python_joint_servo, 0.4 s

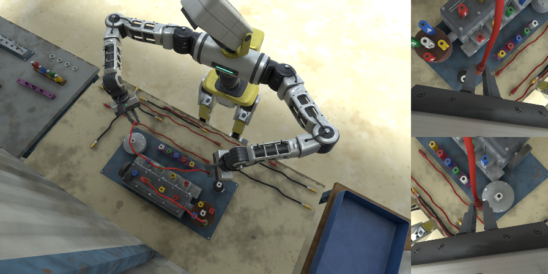R joints 102 81 -102 116 103 -64 -24, 415 -291 193, 25 38 -89, 82 -57 -1, 14. L joints 104 47 -104 106 99 -57 -1, 483 116 204, 23 -38 -89, -85 -53 0, 14. Torso joints 470. Base. Camera 716 200 1176, -35 -16 -92, -43 90 1
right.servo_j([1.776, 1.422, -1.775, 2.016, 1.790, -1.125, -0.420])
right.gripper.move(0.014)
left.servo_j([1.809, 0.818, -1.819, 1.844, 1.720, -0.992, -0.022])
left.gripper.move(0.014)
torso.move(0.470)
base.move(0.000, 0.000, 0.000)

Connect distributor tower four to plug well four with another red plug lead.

right.servo_j([1.738, 1.211, -1.835, 1.857, 1.797, -0.792, -0.310])
right.gripper.move(0.000)
left.servo_j([1.736, 0.808, -1.817, 1.698, 1.628, -0.753, 0.060])
left.gripper.move(0.000)
